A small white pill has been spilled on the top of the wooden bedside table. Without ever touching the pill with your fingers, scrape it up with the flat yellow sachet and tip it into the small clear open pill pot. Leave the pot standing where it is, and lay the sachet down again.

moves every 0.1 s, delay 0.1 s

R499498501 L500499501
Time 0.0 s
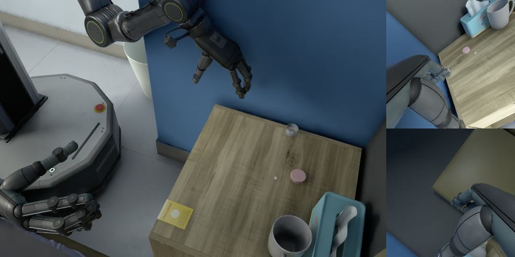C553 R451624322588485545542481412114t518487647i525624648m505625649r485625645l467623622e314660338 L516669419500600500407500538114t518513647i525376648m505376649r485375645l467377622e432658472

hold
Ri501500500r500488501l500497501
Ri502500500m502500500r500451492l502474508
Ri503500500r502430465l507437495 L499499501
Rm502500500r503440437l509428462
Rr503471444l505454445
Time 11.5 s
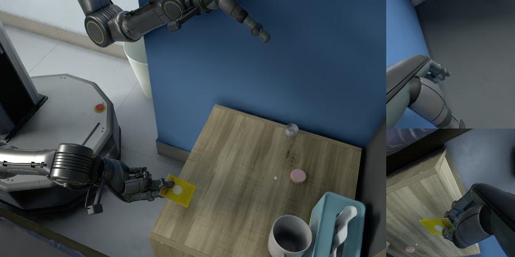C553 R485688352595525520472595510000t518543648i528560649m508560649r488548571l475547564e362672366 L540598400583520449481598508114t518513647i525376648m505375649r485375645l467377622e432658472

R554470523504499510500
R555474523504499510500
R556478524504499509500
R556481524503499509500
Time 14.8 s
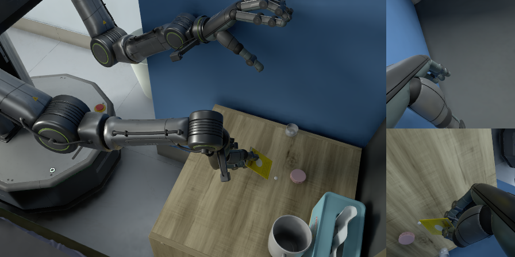C553 R537694375584548527447583519000t518543648i528560649m508560649r488549570l474548564e424652371 L540620401583520449481598507114t518513647i525376648m505375649r485375645l467377622e431678472

hold
L498499501
hold
hold
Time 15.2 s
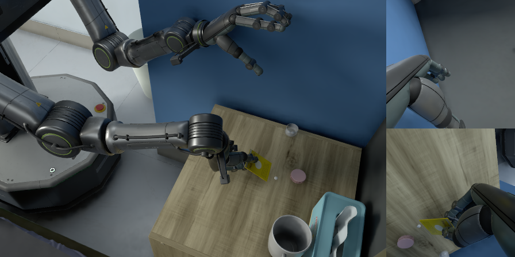C553 R537696375584548527447583519000t518543648i528560649m508560649r488549570l474548564e425656371 L540622401583520449481598507114t518513647i525376648m505375649r485375645l467377622e432682472

hold
R509501497499501500500 L499499500
R519502494498502500500
R526506493497503500500
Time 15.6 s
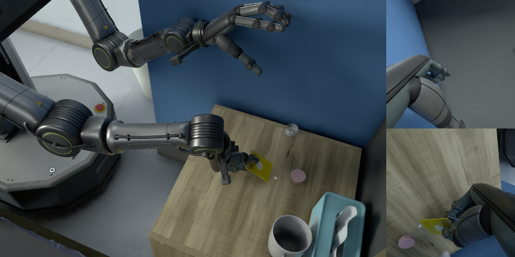C553 R538697374584548526447583519000t518543648i528560649m508560649r488549570l474548564e425655371 L540622401583520449481598508114t518513647i525376648m505375649r485375645l467377622e432682472

R523509495497504500500
R514509497 L499499501
R505507499
R499505500
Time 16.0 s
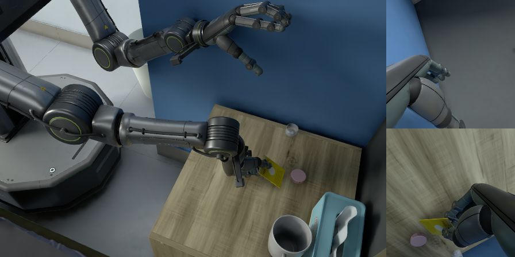C553 R546700372585548522448583518000t518543648i528560649m508560649r488549570l474548564e433643372 L540622401583520449481598507114t518513647i525376648m505375649r485375645l467377622e432682472

R497504501
R493503502
R489501503499498500500
R484499503500494500500
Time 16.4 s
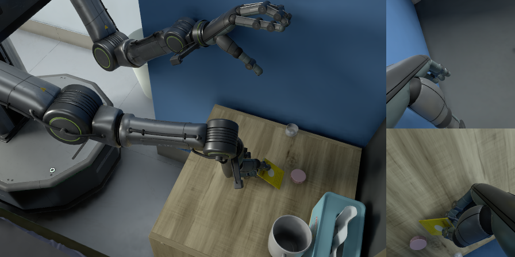C553 R545702372585549522448583518000t518543648i528560649m508560649r488549570l474548564e432644372 L540622401583520449481598507114t518513647i525376648m505375649r485375645l467377622e432682472

R480499502500490500500
R478499500500488500500t502505498i499497499
R477499499500487499500
R477499498500487499500
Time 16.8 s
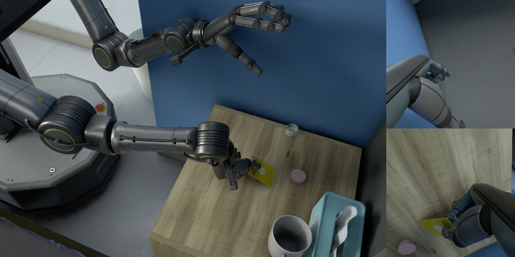C553 R538702373582549531446583511000t519543648i528560649m508560649r488549570l474548564e428651371 L540622401583520449481598508114t518513647i525376648m505375649r485375645l467377622e432682472

R477499498500487500500
R477499497500487500500
R477499496500487500500
R477499495500487500500
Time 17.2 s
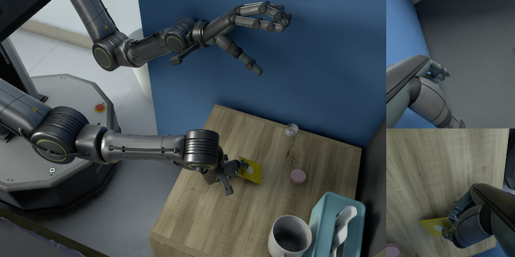C553 R530702373576549544445583503000t519543647i528560649m508560649r488549570l474548564e423657368 L540622401583520449481598507114t518513647i525376648m505375649r485375645l467377622e432682472

R477499495501487500500
R477499493500487500500
R477499492500488500500
R476499491500488500500
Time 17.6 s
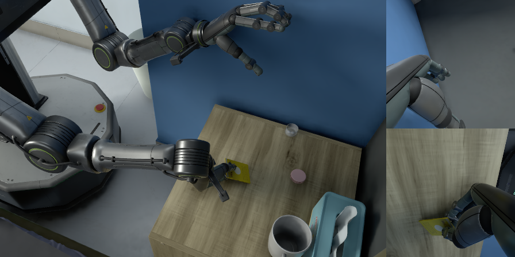C553 R521702371568549555445583494000t519543647i528560649m508560649r488549570l474548564e418661364 L540622401583520449481598508114t518513647i525376648m505375649r485375645l467377622e432682472

R476499491501488500500
R475499491500490500500
R475499493500493500500
R474499495
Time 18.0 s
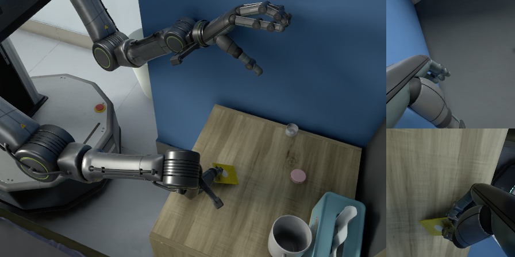C553 R511702367559548564447584486000t519543647i528560649m508560649r488549570l474548564e412665359 L540622400583520449481598508114t518513647i525376648m505375649r485375645l467377622e432682472

R474499495
R473499496500501500500
R473499497500503500500
R472499500501506500500
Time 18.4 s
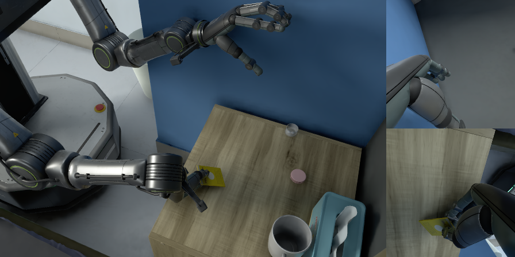C553 R503702366559549564447583486000t519543647i528560649m508560649r488549570l474548564e407670358 L540622400583520448481598508114t518513647i525376648m505375649r485375645l467377622e432682472

R472499502501509500500
R472499504501511500500
R473499506500512500500
R474499507500512500500
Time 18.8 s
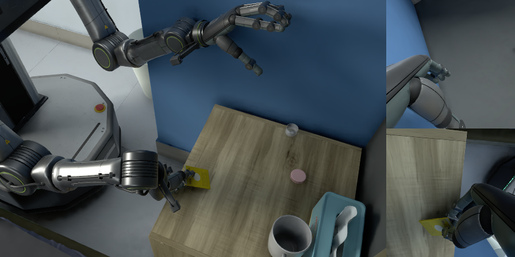C553 R494702366567548557445584493000t519543647i528560649m508560649r488549570l474548564e397678358 L540622400583520448481598508114t518513647i525376648m505375649r485375645l467377622e432682472

R475499508500512500500
R478499508500510500500
R481500507500509500500
R485500506500507500500
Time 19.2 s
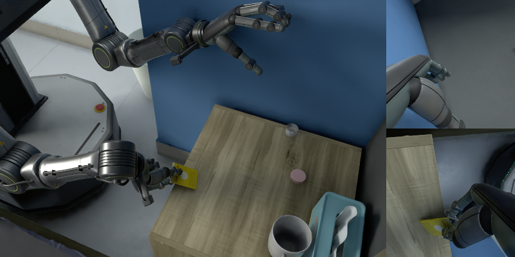C553 R485702368574549547445584500000t519543647i528560649m508560649r488549570l474548564e388685363 L540622400583520449481598508114t518513647i525376648m505375649r485375645l467377622e432682472

R490499505501505500500
R496495503
R500492501500501500500
R495490501499500498500
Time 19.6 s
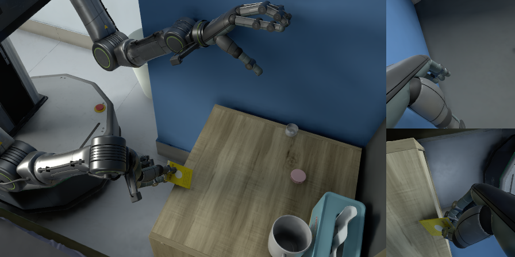C553 R482701369577548542445583504000t519543647i528560649m508560649r488549570l474548564e384688366 L540622400583520449481598508114t518513647i525376648m505375649r485375645l467377622e432682472

R487491502499500496500
R479495503500500495500
R477500503500500495500
R481502503
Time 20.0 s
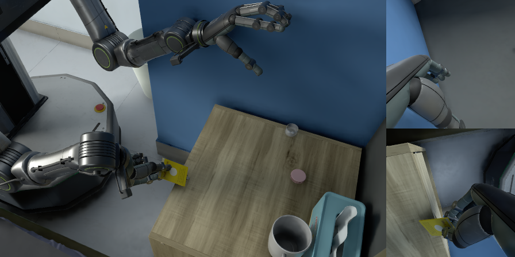C553 R478699369579545542449586504000t519543647i528560649m508560649r488549570l474548564e380690366 L540622400583520449481598508114t518513647i525376648m505375649r485375645l467377622e432682472

R487502503t500505499
R493501502500499499500
hold
hold
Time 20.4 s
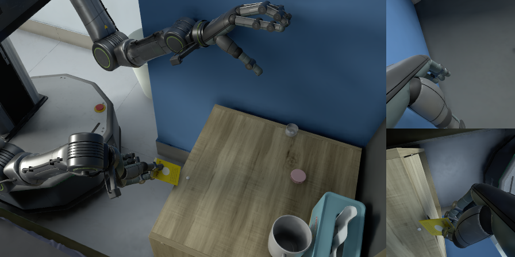C553 R473700370580543542451587504000t518543648i528560649m508560649r488549570l474548564e374693367 L540622401583520449481598508114t518513647i525376648m505375649r485375645l467377622e432682472

hold
R511497500500501501500
R522497500500502502500
R531498501500504504500
R529501502499505505500
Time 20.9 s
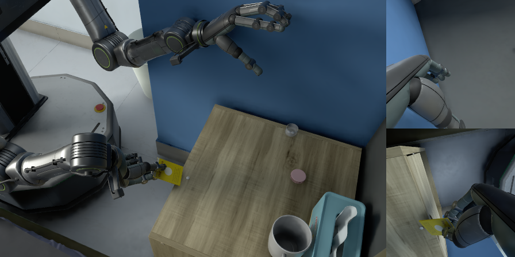C553 R477699370580544542450587504000t518543648i528560649m508560649r488549570l474548564e377691367 L540622400583520449481598508114t518513647i525376648m505375649r485375645l467377622e432682472

R519503501
R508504501
R500505500
R498505501
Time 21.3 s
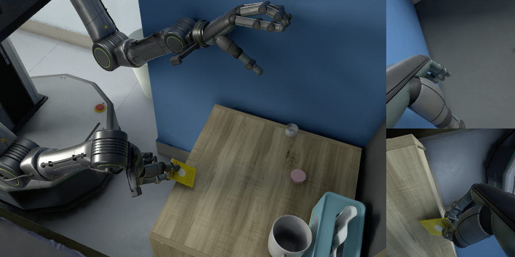C553 R484701370579548538446584506000t518543648i528560649m508560649r488549570l474548564e385689369 L540622400583520449481598508114t518513647i525376648m505375649r485375645l467377622e432682472

R496503501
R493501502
R490499502
R487499503
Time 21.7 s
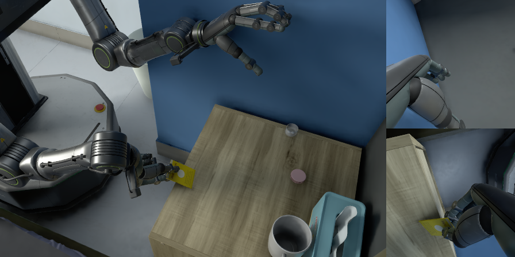C553 R483702370579548538447584506000t518543648i528560649m508560649r488549570l474548564e383689369 L540622401583520449481598508114t518513647i525376648m505375649r485375645l467377622e432682472

R487499503
R488499502
R491499502
R494499501
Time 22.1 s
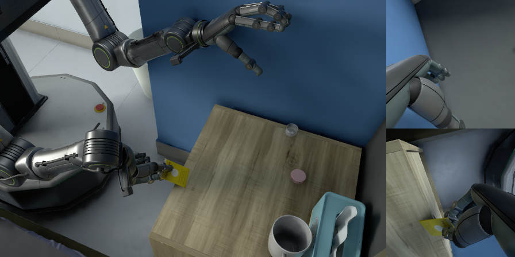C553 R479702371579548538447584506000t518543648i528560649m508560649r488549570l474548564e380691371 L540622401583520449481598508114t518513647i525376648m505375649r485375645l467377622e432682472

R496499501
R498499501
hold
hold
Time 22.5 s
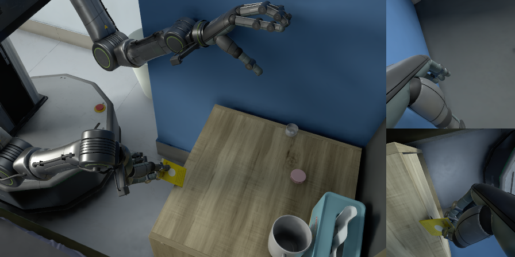C553 R477702371579548538447584506000t518543648i528560649m508560649r488549570l474548564e379692371 L540622400583520449481598508114t518513647i525376648m505375649r485375645l467377622e432682472

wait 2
R499499501
R498499501
R497499501
R497499501
hold
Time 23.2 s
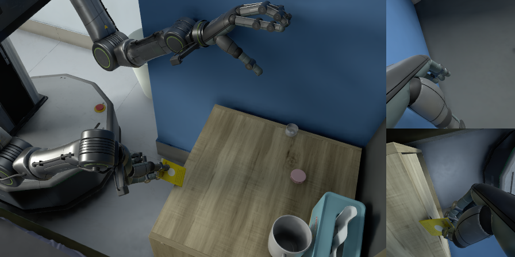C553 R477702371579548538447584506000t518543648i528560649m508560649r488549570l474548564e379692371 L540622400583520449481598508114t518513647i525376648m505375649r485375645l467377622e432682472

R499498500
R501495500
R502492500
R498491502500503498500
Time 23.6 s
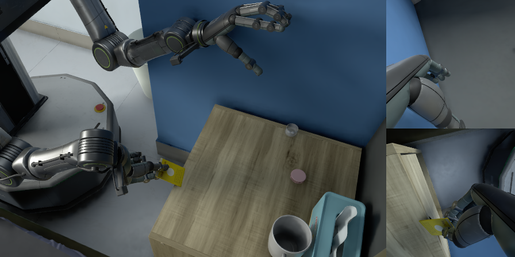C553 R477702371579548538447584506000t518543648i528560649m508560649r488549570l474548564e378692371 L540622400583520449481598508114t518513647i525376648m505375649r485375645l467377622e432682472

R491493504499505496500
R484496505499506495500
R482499504499506495500
R481502503499505495500
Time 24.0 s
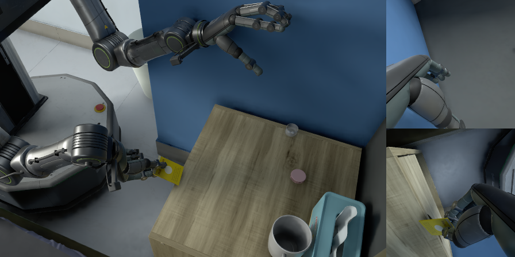C553 R475699372583545534450586507000t518543648i528560649m508560649r488549570l474548564e376694373 L540622400583520449481598508114t518513647i525376648m505375649r485375645l467377622e432682472

R482505502499505495500
R484513503497504490500
R488521504495505485500
R492526504493505481500
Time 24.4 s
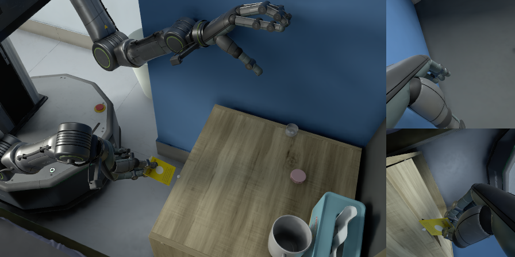C553 R469701372588539528457590509000t518543648i528560649m508560649r488549570l474548564e366698379 L540622401583520449481598508114t518513647i525376648m505375649r485375645l467377622e432682472

R496525503492505479500
R501523501492505479500
R504520500492506479500
R505515500494505483500
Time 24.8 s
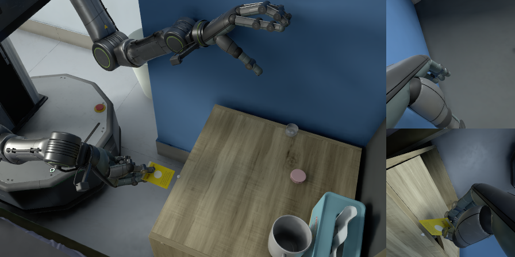C553 R468709373596519520480598503000t518543648i528560649m508560649r488549570l474548564e350702394 L540622401583520449481598508114t518513647i525376648m505375649r485375645l467377622e432682472

R504509500496504488500
R503504500t502506498i499498499
hold
hold
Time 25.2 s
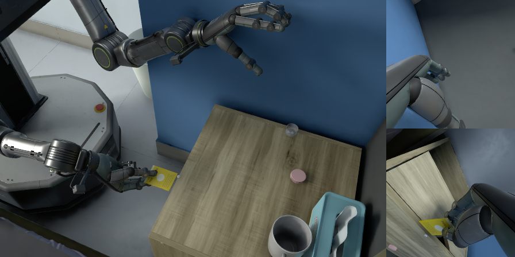C553 R469713372599504515496600498000t518543648i528560649m508560649r488549570l474548564e343702402 L540622401583520449481598508114t518513647i525376648m505375649r485375645l467377622e432682472

R500499500
hold
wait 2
R501498500498500500500t501505499
R502498499497500499500
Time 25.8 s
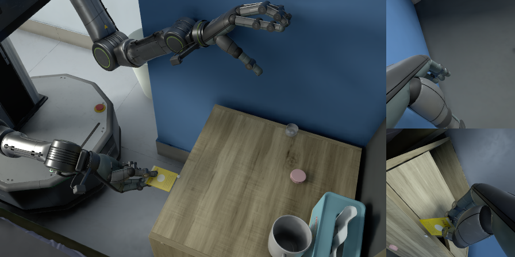C553 R470713372599504515497600498000t519543647i528560649m508560649r488549570l474548564e343702402 L540622401583520449481598508114t518513647i525376648m505375649r485375645l467377622e432682472

R502496499497500499500
R502496499
R501495499498500500500
hold
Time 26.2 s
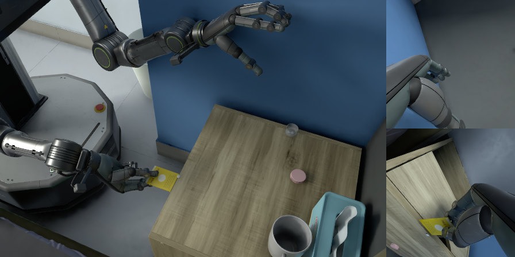C553 R470712372599503515498600495000t519543648i528560649m508560649r488549570l474548564e344702403 L540622401583520449481598508114t518513647i525376648m505375649r485375645l467377622e432682472

hold
R499499501
R498499501
R497499501
